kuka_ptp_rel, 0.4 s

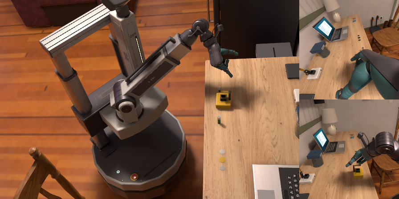R joints -61 128 66 -42 -99 126, 431 406 175, 54 57 -62, 50 -81 -31, 65, tips 15 -10 122, 16 103 119, 7 36 87, -9 32 78, -19 32 71. Torso joints 250. Camera 1198 -440 1336, -58 29 -76, 61 77 -17

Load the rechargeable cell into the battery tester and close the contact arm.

PTP_REL {A1 2.30, A2 2.20, A3 -10.3, A4 0.04, A5 -4.30, A6 -11.87}
GRIP(49.6)
SET_thumb({thumb_x 0.2, thumb_y 11.3, thumb_z 0.0})
SET_index({index_x -0.5, index_y -10.6, index_z 2.1})
